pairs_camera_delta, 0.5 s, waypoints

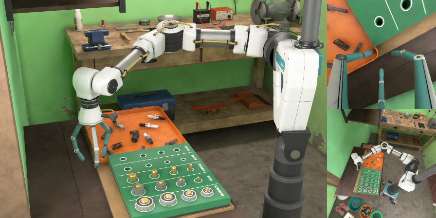R -240 173 1528, 0 91 42, -67 31 -68, 69, tips 0 -41 199, 35 21 199, -36 21 200. Base. Camera 825, -1 -91 -41

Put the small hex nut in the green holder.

position x=+8 y=+2 z=+11 rotation rx=+0.0 ry=+0.1 rz=+0.0 grip=+1 thumb thumb_x=+0 thumb_y=+0 thumb_z=+0 index index_x=+0 index_y=+0 index_z=+0 middle middle_x=+0 middle_y=+0 middle_z=+0 | base forward=+0 left=+0 turn_left=+0.0
